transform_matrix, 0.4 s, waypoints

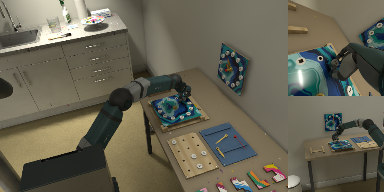R 397 -651 25, 0 0 -100, 46 -89 0, 10, tips 17 28 106, 18 63 108, 6 43 69. Base. Camera -539 -183 872, 77 -18 -61, -29 -95 -9
matrix: 0.889 0.459 0.002 0.397 0.459 -0.888 0.004 -0.651 0.003 -0.003 -1.000 0.025; gripper: 0.010; thumb: 0.017 0.028 0.106; index: 0.018 0.063 0.108; middle: 0.006 0.043 0.069
base: 0.000 0.000 0.000

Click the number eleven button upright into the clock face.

matrix: 0.888 0.460 0.003 0.396 0.460 -0.888 0.005 -0.651 0.005 -0.003 -1.000 0.021; gripper: 0.007; thumb: 0.017 0.030 0.105; index: 0.018 0.061 0.107
